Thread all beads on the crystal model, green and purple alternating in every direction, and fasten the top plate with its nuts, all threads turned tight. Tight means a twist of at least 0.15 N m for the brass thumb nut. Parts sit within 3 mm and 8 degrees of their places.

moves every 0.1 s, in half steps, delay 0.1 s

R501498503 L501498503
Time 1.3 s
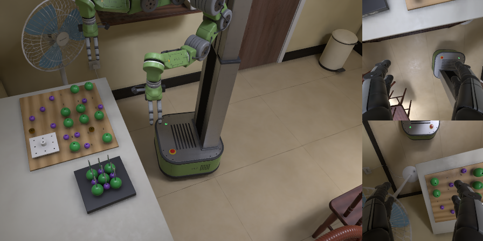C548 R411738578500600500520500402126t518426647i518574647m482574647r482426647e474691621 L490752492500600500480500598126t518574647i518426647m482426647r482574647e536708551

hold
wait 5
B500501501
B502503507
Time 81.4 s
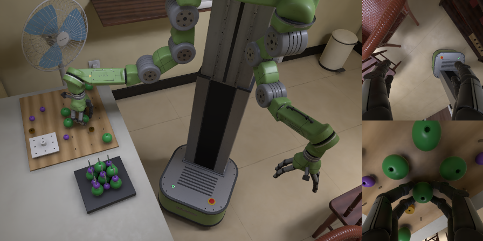C548 R408784502500600500531500595031t518477647i518524647m482523647r482477647e483717519 L631751410500600500407500538126t518574647i518426647m482426647r482574647e608709480

R502500501t500505498i500492498m500491497r500508498
Rt500510496i500485495m500484494r500515495
Rt500513495i500481493m500480492r500519493
hold
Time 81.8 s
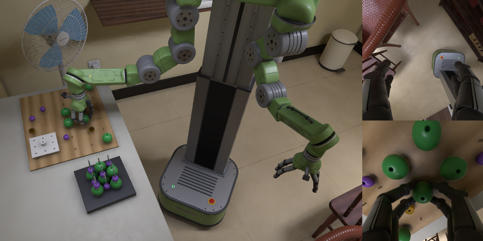C548 R408784502500600500531500595027t519479646i518522646m482521646r482479646e483717519 L631751410500600500407500538126t518574647i518426647m482426647r482574647e608709480

R502496501
R502482501m500483494
R502464501
R503440499
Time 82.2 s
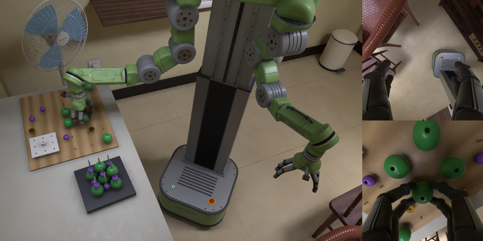C548 R408782502500600500531500595027t519479646i518522646m482520646r482480646e483717519 L631751410500600500407500538126t518574647i518426647m482426647r482574647e608709480

R506420489500498500500
R517416464500490500500
R530424435501482498500
R540438412501476498500
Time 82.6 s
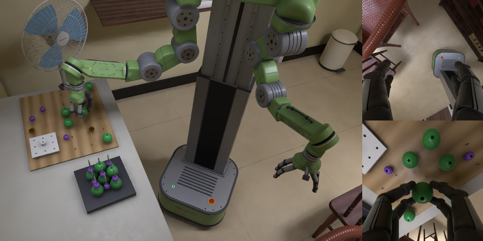C548 R411766497499600500526500597027t519479646i518522646m482520646r482480646e485713518 L631751410500600500407500538126t518574647i518426647m482426647r482574647e608709480

R545450402501474498500
R547456398499474497500
R546456400498472499500
R546458400498472499500
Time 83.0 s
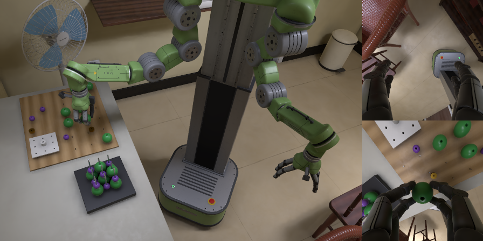C548 R420755475500600500507500600027t519479646i518522646m482520646r482480646e487708512 L631752410500600500407500538126t518574647i518426647m482426647r482574647e608709480

R547458398498472499500
R545460397498472499500
R546466396498472499500
R546478396498472499500
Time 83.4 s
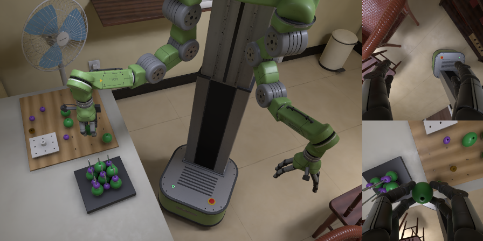C548 R430747453500600500486500599027t519479646i518522646m482520646r482480646e487703503 L631751410500600500407500538126t518574647i518426647m482426647r482574647e608709480

R549488395498472499500
R549496395498474499500
R549500395498474499500i501482494m501484495r501517494
R544502404497476501500
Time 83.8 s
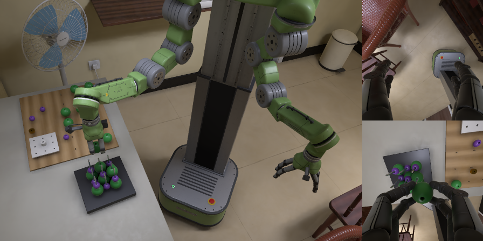C548 R441745430500600501466499594027t519479646i518522646m482520646r482480646e486700491 L631752410500600500407500538126t518574647i518426647m482426647r482574647e608709481

R539500414497482501500
R529500436498490499500
R520500458497496501500
R510500481
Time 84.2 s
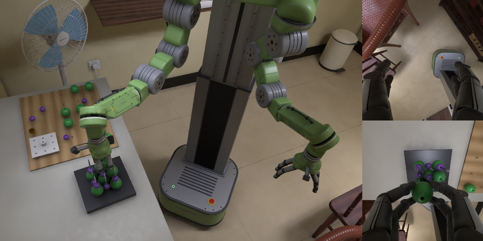C548 R449746413501600501455499589027t519479646i518522646m482520646r482480646e486696479 L631752410500600500407500538126t518574647i518426647m482426647r482574647e608709481

R502498496
hold
hold
hold
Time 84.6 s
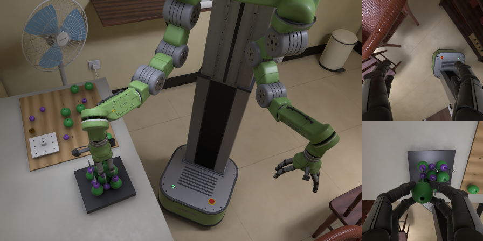C548 R449746411500600500455500589027t519479646i518522646m482520646r482480646e487696477 L631751410500600500407500538126t518574647i518426647m482426647r482574647e608709481

hold
R501510503i501482494m501484495r501517494
R500520504i501482494m501484495r501517494
R500520504i501482494m501484495r501517494
R501514503t499512496i501482494m501484495r501517494
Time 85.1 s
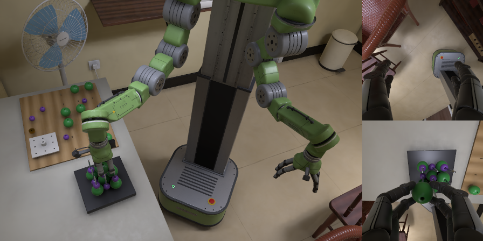C548 R449748411500600500455500589027t519479646i518522646m482520646r482480646e487697478 L631752410500600500407500538126t518574647i518426647m482426647r482574647e608709481

R499512502i501482494m501484495r501517494
R501514503i501482494m501484495r501517494
R501518503i501482494m502484495r501517494
R501524503i502482494m502484495r502517494
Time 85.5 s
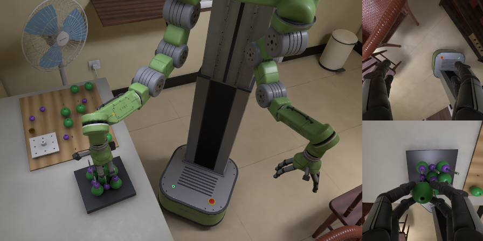C548 R449751411500600500455500589027t519479646i518522646m482520646r482480646e487699478 L631752410500600500407500538126t518574647i518426647m482426647r482574647e608709481

R501534503i502482494m502484495r502517494
R502542501i502482494m502484495r502517494
R500544500i502482494m502484495r502517494
R499540502t499509497i501486496m501488496r501513496
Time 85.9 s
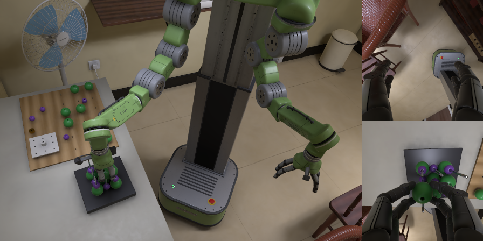C548 R449759411500600500455500589026t519479646i518522646m482520647r482480646e487702478 L631752410500600500407500538126t518574647i518426647m482426647r482574647e608709481

R501526503t500503499i500495499m500496499r500504499
R501512503t500499500i500501500m500501500r500499500
Rt500499500r500499500
R499500502t500498500i500501500m500501500r500498500
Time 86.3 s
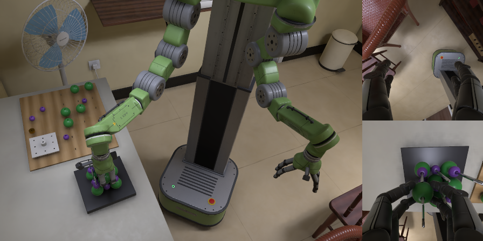C548 R449765411500600500455500589029t519478646i518523647m482521647r482479646e487704479 L631752410500600500407500538126t518574647i518426647m482426647r482574647e608709481

Rt500498500i500502500m500502500r500498500
Rt500495500i500504500m500506500r500495500
Rt499496500i500504500m500507500r500495500
Ri500502500m500504500
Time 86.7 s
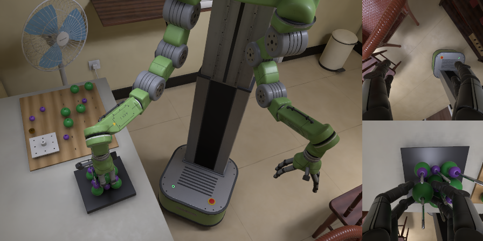C548 R449765411500600500455500589035t519475646i518526647m482524647r482476647e487704479 L631752410500600500407500538126t518574647i518426647m482426647r482574647e608709481

hold
R501496503
R501476503
R501452503
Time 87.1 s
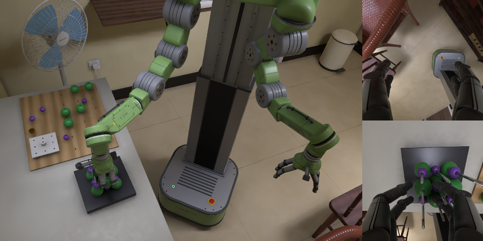C548 R449765411500600500455500589039t518473646i518528647m482528647r482472647e487704479 L631752410500600500407500538126t518574647i518426647m482426647r482574647e608709481

R501430503
R499420506
R489432530501502498500
R473454563501506498500
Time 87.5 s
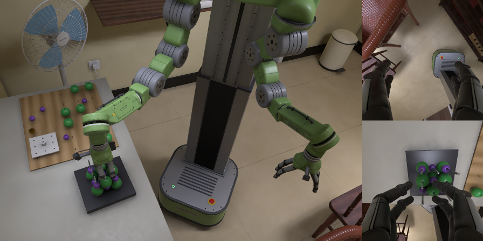C548 R449750412500600499455501589040t518473646i518528647m482528647r482472647e487700479 L631752410500600500407500538126t518574647i518426647m482426647r482574647e608709481

R459480594503510499500
R451496614503512499500
R449504622503514499500
R450508620501514498500
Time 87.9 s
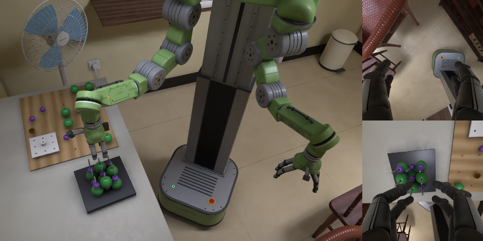C548 R440746432500600499462501593040t518473646i518528647m482528647r482472647e487700490 L631752410500600500407500538126t518574647i518426647m482426647r482574647e608709481

R449516618503514499500e502506560
R449524618503516499500
R451530617503516499500
R451536617502514501500
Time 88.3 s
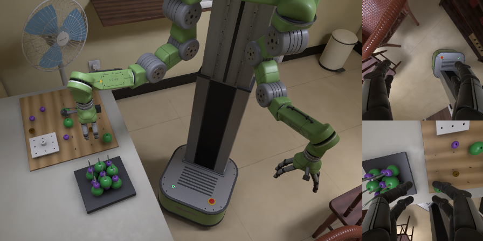C548 R428750457501600499473501596040t518473646i518528647m482528647r482472647e487703503 L631751410500600500407500538126t518574647i518426647m482426647r482574647e608708481

R450538616502514501500
R451538617502516501500
R452536615502516501500
R452536615502514501500
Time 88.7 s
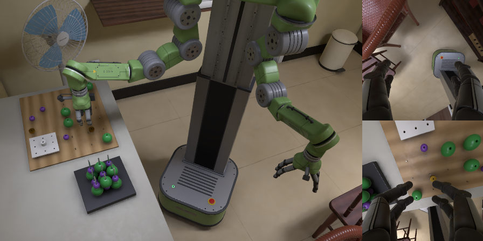C548 R418758482501600499484501599040t518473646i518528647m482528647r482472647e487707513 L631751410500600500407500538126t518574647i518426647m482426647r482574647e608708481

R451536614502514501500
R452538615502514501500
R455536605502512501500
R460534597502512501500
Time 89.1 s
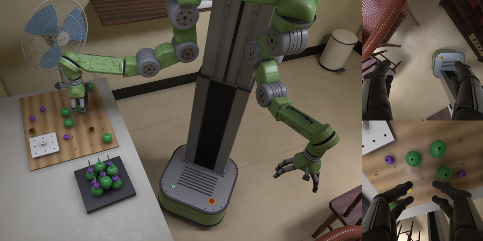C548 R407766506501600499494501600040t518473646i518528647m482528647r482472647e482709519 L631751410500600500407500538126t518574647i518426647m482426647r482574647e608708480

R471532571
R484530543501502503500
R493518521
hold
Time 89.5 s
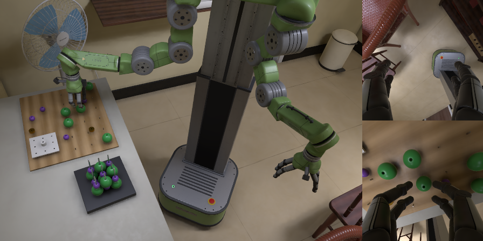C548 R401773519501600499498501600040t518473646i518528647m482528647r482472647e477710523 L631751410500600500407500538126t518574647i518426647m482426647r482574647e608708480

hold
hold
hold
R502510501
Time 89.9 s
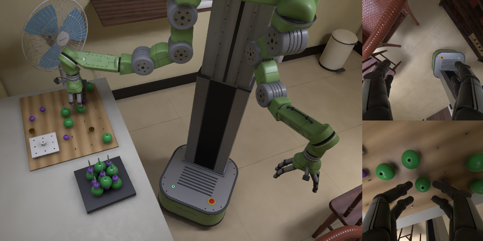C548 R401773519501600500498500600040t518473646i518528647m482528647r482472647e477710524 L631751410500600500407500538126t518574647i518426647m482426647r482574647e608708480

R502524501
R502534501
R502538501 L502500501
R502532501
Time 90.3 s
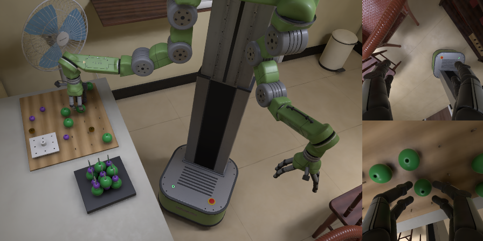C548 R401779519501600500498500600040t518473646i518528647m482528647r482472647e477712524 L631751410500600500407500538126t518574647i518426647m482426647r482574647e608708480

R502522501t500502500i500497500m500496500r500503500
R502514501t500508500i500491500m500494500r500508500
R504510502t500510500i500495500m500494500r500510500
Rt500505500i500495500m500494500r500505500
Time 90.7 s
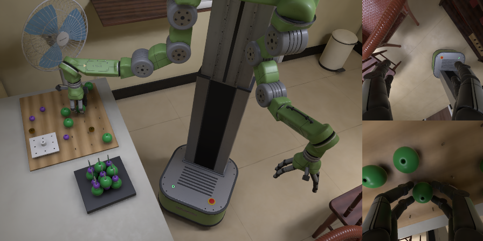C548 R401784519501600500498500600030t518477647i518523647m482524647r482476647e477713524 L631752410500600500407500538126t518574647i518426647m482426647r482574647e608709480

Rt500501499i500496499m500495498r500502499
Rt500505498i500488497m500487496r500509497
Rt500511496i500483494m500482493r500516494
Rt500509497i500488496m500486496r500514496
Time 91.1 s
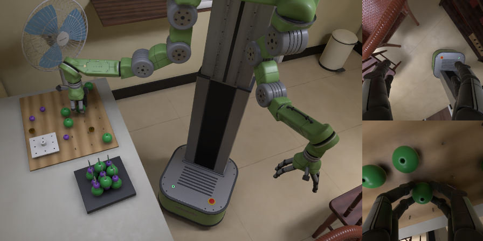C548 R401784519501600500498500600025t519479646i518520646m482522647r482478647e477713524 L631752410500600500407500538126t518574647i518426647m482426647r482574647e608709480

hold
hold
Rr500514496
hold
R503496499
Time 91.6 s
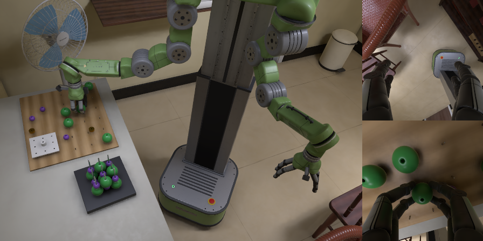C548 R401784519501600500498500600024t519480646i518519646m482522647r482478647e477713524 L631751410500600500407500538126t518574647i518426647m482426647r482574647e608709480

hold
hold
R503482499
R503460499
R506432494i500488496m500486495r500514495
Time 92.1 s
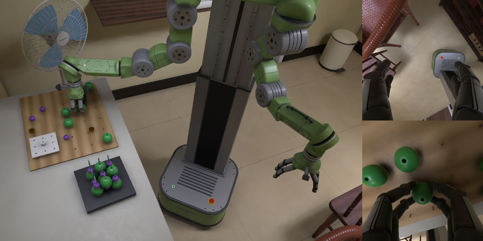C548 R401782519500600500498500600024t519480646i518520646m482522647r482478647e477713524 L631751410500600500407500538126t518574647i518426647m482426647r482574647e608709480

R508414484t499509497i500487495m500484494r500516494
R517416450500496500500t499510496i500485494m500482493r500518493
R529432416501490498500t499511496i500484494r500519493
R537448395501486498500r500518493
